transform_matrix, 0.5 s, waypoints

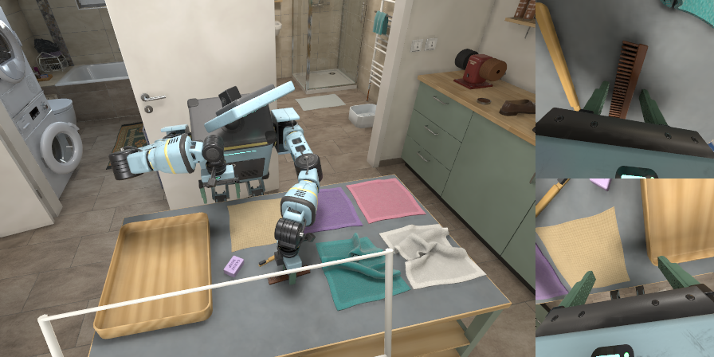R 424 -84 182, 0 0 -100, 0 -100 0, 110. L 681 104 12, -1 1 -100, 100 10 0, 54. Base. Camera 1314 -57 910, -79 13 -60, 19 98 -4
right matrix: 1.000 0.000 0.000 0.424 0.000 -1.000 0.000 -0.084 0.000 0.000 -1.000 0.182; gripper: 0.110
left matrix: -0.096 0.995 -0.005 0.681 0.995 0.096 0.007 0.104 0.008 -0.005 -1.000 0.012; gripper: 0.054
base: 0.000 0.000 0.000

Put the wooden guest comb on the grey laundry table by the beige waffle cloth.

left matrix: -0.098 0.995 0.000 0.681 0.995 0.098 0.001 0.105 0.001 0.000 -1.000 0.012; gripper: 0.045
